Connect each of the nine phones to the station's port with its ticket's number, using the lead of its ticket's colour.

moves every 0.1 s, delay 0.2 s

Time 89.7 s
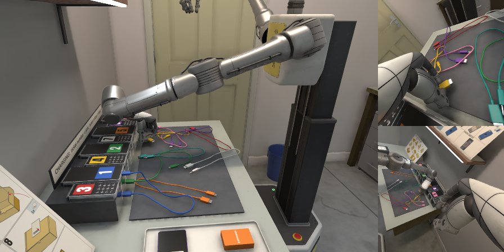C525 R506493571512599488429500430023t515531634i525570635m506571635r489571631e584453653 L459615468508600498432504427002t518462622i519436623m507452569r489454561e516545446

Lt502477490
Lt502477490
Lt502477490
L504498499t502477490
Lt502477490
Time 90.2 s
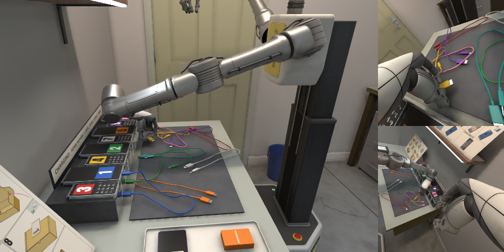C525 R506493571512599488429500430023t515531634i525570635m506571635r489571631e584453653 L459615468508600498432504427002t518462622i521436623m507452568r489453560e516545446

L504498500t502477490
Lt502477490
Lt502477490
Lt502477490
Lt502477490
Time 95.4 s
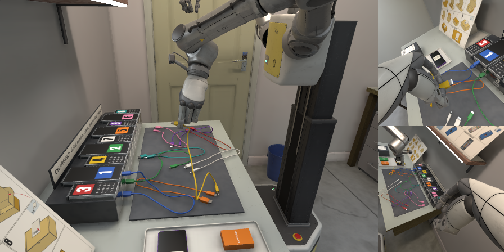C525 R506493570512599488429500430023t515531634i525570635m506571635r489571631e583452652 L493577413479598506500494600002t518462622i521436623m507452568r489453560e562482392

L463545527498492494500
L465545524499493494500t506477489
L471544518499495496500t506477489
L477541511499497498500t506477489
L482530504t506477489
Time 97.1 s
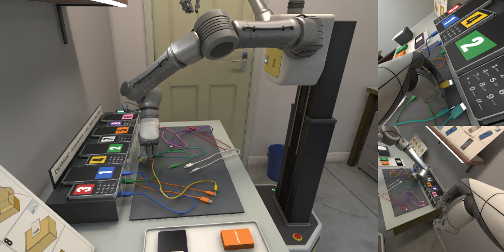C525 R506493571512599488429500430023t515531634i525570635m506571635r489571631e584453653 L463616430495600498482501598002t518462622i521436623m507452568r489453560e520512425

Lt507477489
L500499500t507477489
L498499500t507477489
L497499500t507477489
L497499500t507477489
L497499500500500501500t507477489
L497499499t508477489
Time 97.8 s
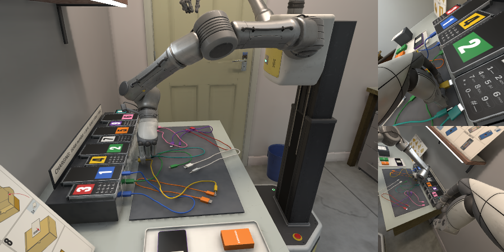C525 R506493571512599488429500430023t515531634i525570635m506571635r489571631e584453653 L461616430495600498482501598002t518462622i521436623m507452568r489453560e520513425

L497499499t508477489
L497499500499500501500t508477489
L497499500t508477489
L497498500t508477489
L498498499t508477489
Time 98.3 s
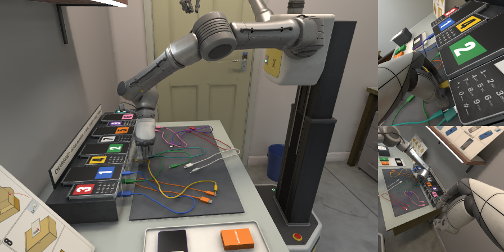C525 R506493570512599488429500430023t515531634i525570635m506571635r489571631e584453653 L459616429494600498482501598002t518462622i521436623m507452568r489453560e519513426

L498499499t508477489
L498499500t508477489
L498499500t508477489
L497499500t508477489
L496499500t508477489
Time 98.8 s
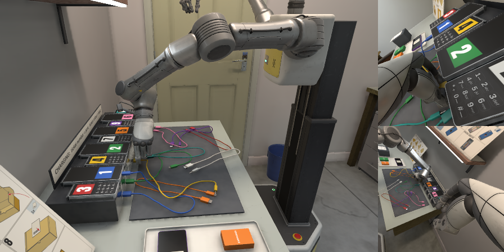C525 R506493570512599488429500430023t515531634i525570635m506571635r489571631e584453653 L457616429494600497481501598002t518462622i521436624m507452568r489453560e519514427

L495499500t508477489
L494499501t508477489
L501499500t509477489
L502499500t509477489
Lt509477489
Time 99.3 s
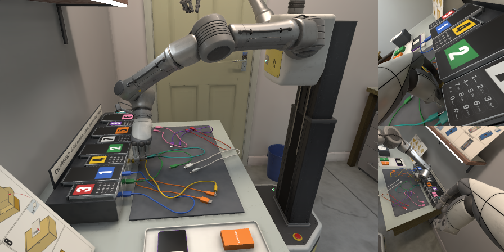C525 R507493571512599488429500430023t515531634i525570635m506571635r489571631e584453652 L456616429494600497481501598002t518461622i520436624m507452568r489453560e518515428

Lt509477489
Lt509477489
Lt509477489
L500499501t509477489
L499499501t509477489
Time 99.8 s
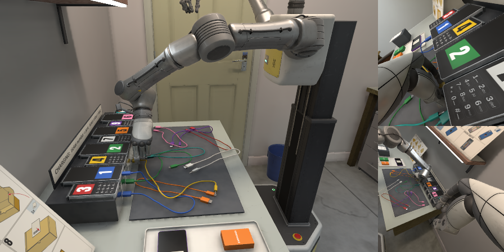C525 R506493571512599488429500430023t515531634i525570635m506571635r489571631e584453653 L456616429493600497481501598002t518461622i520436624m507452568r489453560e518514428

L497499501t509477489
L495499500t509477489
L494499500t509477489
L493499500t509477489
L492500500t509477489
L494500500t509477489
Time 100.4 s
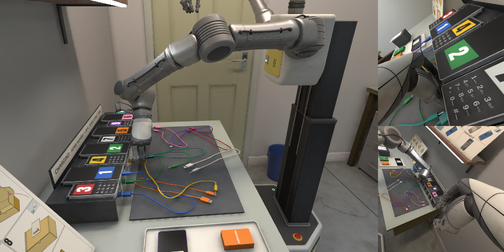C525 R507493571512599488429500430023t515531634i525570635m506571635r489571631e583453652 L456616429494600497481501598002t518461622i520436624m507452568r489453560e518515428

Lt509477489
Lt502478490i503522486
Lt502478490
Lt502482493i503519490
L498498501t500493498i501508497
L500498501t500500499i501500500
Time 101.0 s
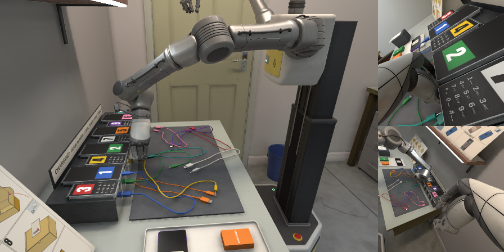C525 R507493570512599488429500430023t515531634i525570635m506571635r489571631e583453652 L455616429494600497481501598002t518462622i519436623m507452568r489453560e518516429

L501498501t500501500i502500500
Li501500500
Lt500501500i501500500
Lt499503500i500499499
Lt499505500i499496499m500501503r500501503
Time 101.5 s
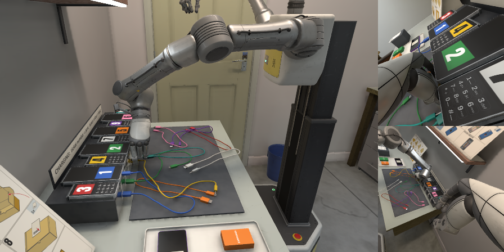C525 R506493571512599488429500430023t515531634i525570635m506571635r489571631e584453652 L455616429493600497482501598005t517463622i520433624m507452568r489453560e518515429

Lt499505500m500501506r500501505
Lm500500506r500501506
L504491500i499499500m500500507r500501506
L509479500i499500500m500500506r500502505
L518467503500501500500m500500505r500502504
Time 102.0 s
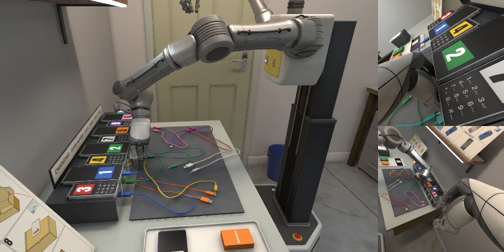C525 R506493571512599488429500430023t515531634i525570635m506571635r489571631e584453653 L455616429494600498482501598012t517469622i519429624m507452574r489454566e518515429

L528461507500503499500m500500503
L531459516500508499500
L529460527501514498500
L529470538501518498500
L532485545500518498500
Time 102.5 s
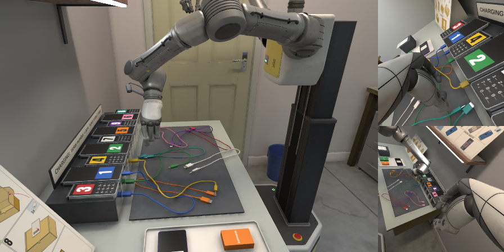C525 R506493570512599488429500430023t515531634i525570635m506571635r489571631e584453653 L466598434493600498490501600012t517469622i518429624m507453580r489456571e524500421

L534495549500518498500
L534498550500518498500e491491520
L535499550500517498500
L536500550500517498500
L535500550500517498500
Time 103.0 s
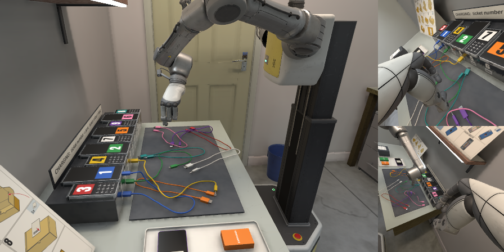C525 R506493571512599488429500430023t515531634i525570635m506571635r489571631e584453652 L483592459495600500523501597012t517469622i518429624m507453580r489456571e525489424

L534500550500518498500
L534504549500518498500
L533511547500518498500
L528522540500518498500
L522531530500516498500e486523537
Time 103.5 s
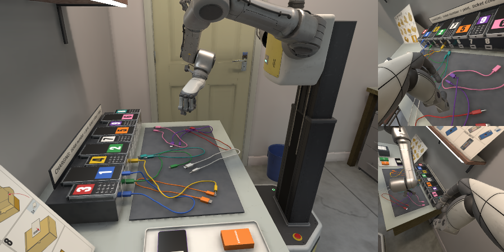C525 R506493571512599488429500430023t515531634i525570635m506571635r489571631e584453652 L501593486498600500554501584012t517469622i518429624m507453580r489456571e517488440

L516532520500513499500e489524528
L511525513500509499500
L507515506500505500500
L503505502501502500500
hold
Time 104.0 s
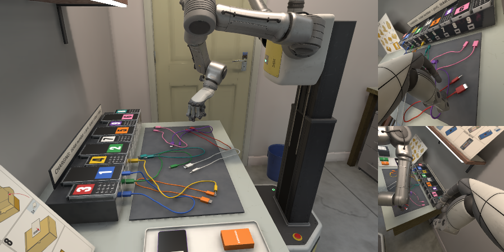C525 R506493571512599488429500430023t515531634i525570635m506571635r489571631e584453652 L510607499501600499572500569012t517469622i518429624m507453580r489456571e510499457

hold
hold
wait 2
L500500498
hold
hold
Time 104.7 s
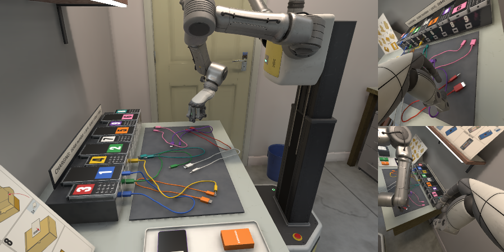C525 R506493571512599488429500430023t515531634i525570635m506571635r489571631e584453652 L510608499501600500573499569012t517469622i518429624m507453580r489456571e510500458

hold
L498506503500500503500t500498500i500502500
L495514508500500506500i500503499
L493521510500501507500t500492498i501508497m500500498r500500498
L493523508501501506500t500500501i500501500m499500500r500500501
L496520504501500504500t500496499i501504499m500500499r500500499
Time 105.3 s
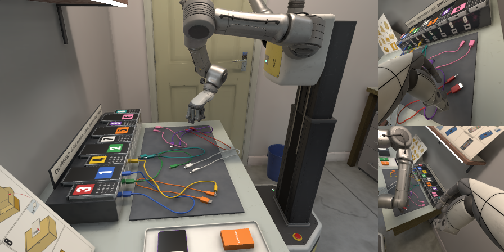C525 R506493571512599488429500430023t515531634i525570635m506571635r489571631e584453652 L508611501496600500573502569010t517468622i518430623m507453580r489456571e509504461

L499514500t499503501i499497502m500500501r500500501
L501507499500500501500m500500501
Lr500500501
L501500499
hold
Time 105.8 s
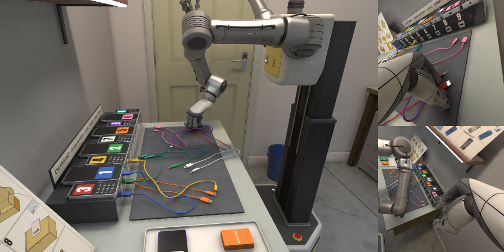C525 R506493571512599488429500430023t515531634i525570635m506571635r489571631e584453652 L506620503491600501573506568007t517466622i518433623m507453580r489457571e508512465

Lt500498500i500501500
Lt501495500i501504500
hold
Lt501495500i501504500
Lt500496498i500504498
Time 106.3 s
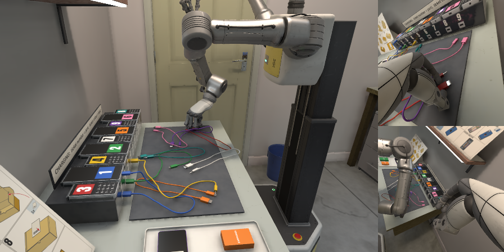C525 R506493571512599488429500430023t515531634i525570635m506571635r489571631e584453652 L506620503490600500573507568006t517465622i518433623m507453580r489456571e508512465

Lt501487495i502512494m500500497r500500497
Lt502479491i504520488
Lt502477490i504521488m500500496r500500497
Lt502477490m500500497r500500497
L501500499t502477490i504521489m500500497r500500497
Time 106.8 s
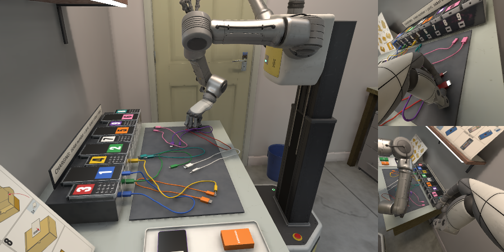C525 R506493571512599488429500430023t515531634i525570635m506571635r489571631e584453652 L506620503490600501573507568002t518463622i519436623m507453578r489456569e508512465

Lt502477490m500500497r500500497
Lt502477490m500500497r500499497
L501499499t502477490i503521488m500500497r500499497
L501496499t502477490m500500497r500499497
L501492499t502477490m500500497
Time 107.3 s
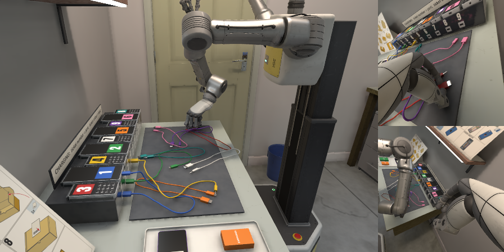C525 R506493571512599488429500430023t515531634i525570635m506571635r489571631e584453652 L506620503490600501573507568002t518462622i520436623m507453573r489456564e508512465

L501487499t502477490m500499497r500499498
L501484500t502477490
L501489500t502477490m500499499r500498499
L501496499t503477490
Lt503477490
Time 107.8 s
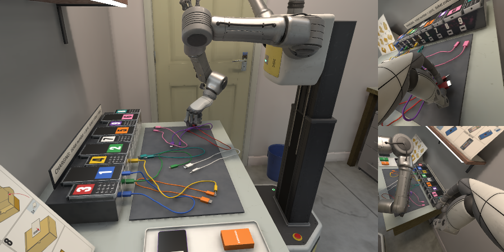C525 R506493571512599488429500430023t515531634i525570635m506571635r489571631e584453652 L506616503490600501573507568002t518462622i520436623m507452568r489454561e508508464

Lt503477490
L503499500500499500500t503477490
L513498504500491498500t503477490
L524497508500481497500t503477489
L532496511500474496500t503477489
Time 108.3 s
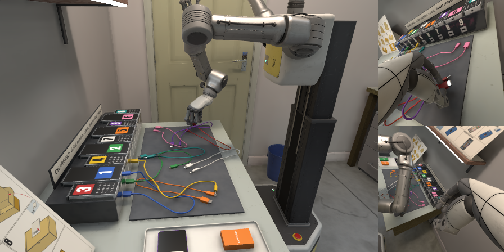C525 R506493571512599488429500430023t515531634i525570635m506571635r489571631e584453652 L507615503491600500571506570002t518462622i520436623m507452568r489453560e508508464

L537494510501471496500t503477489
L537487504502470496500t503477490
L535478495502470497500t503477490
L527466481502475499500t503477489
L519457468501482501500t503477489e504463471
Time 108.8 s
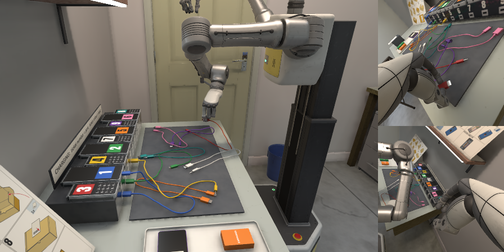C525 R506493571512599488429500430023t515531634i525570635m506571635r489571631e584453652 L524610508497600499530501595002t518462622i520436623m507452568r489453560e508516469

L512452461500486502500t503477489e508447467
L509451460500489503500t503477489e513450460
L507451459500490503500t503477489e518457452
L506453456500492503500t503477489e524460447
L505457452499494503500t503477489e530463445
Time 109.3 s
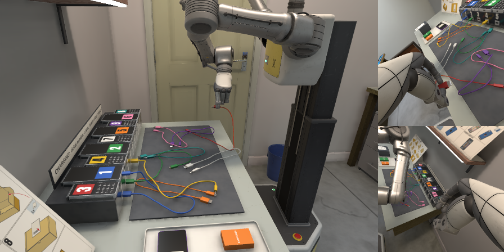C525 R506493571512599487429500430023t515531634i525570635m506571635r489571631e584453652 L532587491493600500501500600002t518462622i520436623m507452568r489453560e511498453

L503462449499496504500t503477489e538467442
L502465447499498505500t503477489e546471439
L501467444499499505500t504477489e555477437
L501469444499500505500t504477489e563482438
L501469444498500506500t504477489e570488441
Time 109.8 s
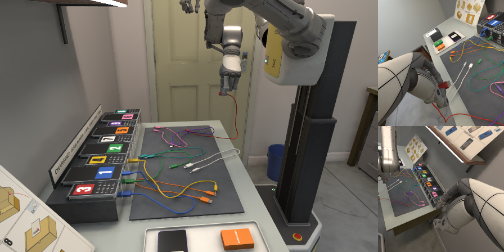C525 R506493571512599487429500430023t515531634i525570635m506571635r489571631e584453652 L533566465486599500493499600002t518462622i520436623m507452568r489453560e530479422

L501469444498500506500e578495445
L500469445498500506500
L500468445499500506500
L500469445499500506500
L499471444498499506500
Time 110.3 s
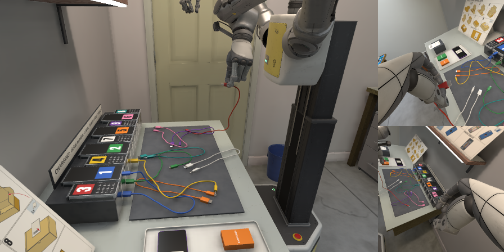C525 R506493570512599488429500430023t515531634i525570635m506571635r489571631e583453652 L532550436476597499493499600002t518462622i520436623m507452568r489453560e569475391

L494476446498499506500
L481495457498499503500
L467517472499499500500
L458534489499498497500
L456543500499498496500
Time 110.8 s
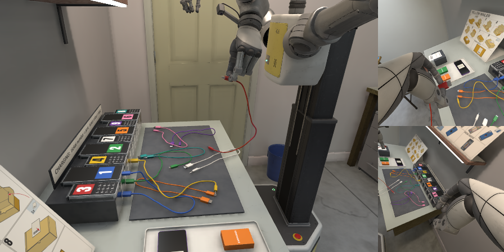C525 R507492570512599488429500430023t515531634i525570635m506571635r489571631e583453652 L527541410470595498491499600002t518462622i520436623m507452568r489453560e603485380

L458546506499499496500
L460545507500499496500e438499517
L461545507500499496500
L460545506500499496500
L459547506500499496500
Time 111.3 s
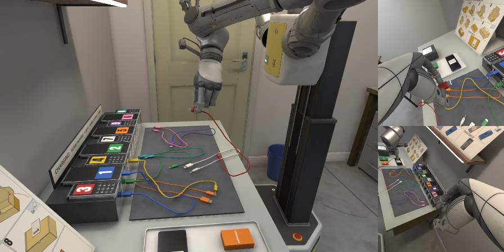C525 R506493570512599488429500430023t515531634i525570635m506571635r489571631e583452652 L504564410479598498488500599002t518462622i520436623m507452568r489453560e576483386

L458547507500499496500
L458546507501499496500
L459545506501499496500e453528529
L460546506500499496500
L462546506500499497500
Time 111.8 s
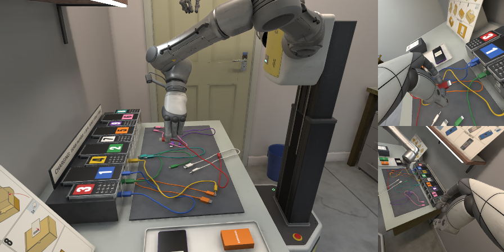C525 R506493570512599488429500430023t515531634i525570635m506571635r489571631e583452652 L482590413488599498485500599002t518462622i520436623m507452568r489453560e547493397

L469545504500499498500
L476542502500500499500
L482530500
L486517499
L493507499
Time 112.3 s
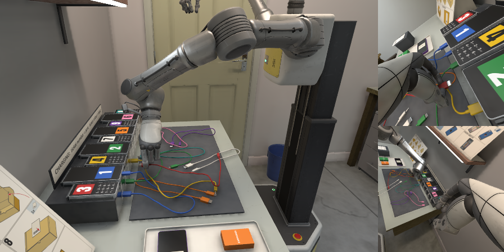C525 R506493570512599488429500430023t515531634i525570635m506571635r489571631e584453653 L465613415495600499483501598002t518462622i520436623m507452568r489453560e529511412

Lt502477490
Lt502477490
Lt502477490
Lt502477490i503522488
Lt502477490
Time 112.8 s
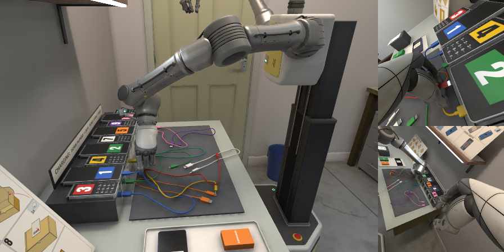C525 R506493570512599488429500430023t515531634i525570635m506571635r489571631e584453653 L462616415494600498483501599002t518462622i520436623m507452568r489453560e526515415

L501499501t502476489
Lt503476489i504522487
L501498501t503476489
Lt503476489
Lt503476489
